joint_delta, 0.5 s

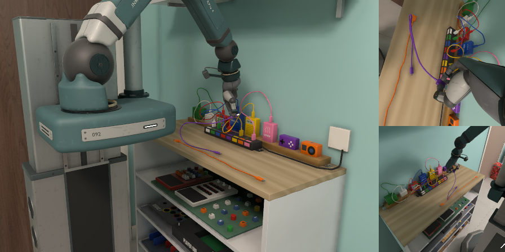R joints -97 33 104 26 -50, 14 521 130, 47 -8 -88, -69 59 -43, 4, tips 18 33 106, 18 60 108, 7 45 63. Torso joints 712. Base. Camera 817 -266 376, -78 58 -24, 59 81 1

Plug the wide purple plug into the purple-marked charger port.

R500500500500500496t500506498i501493496m500500500
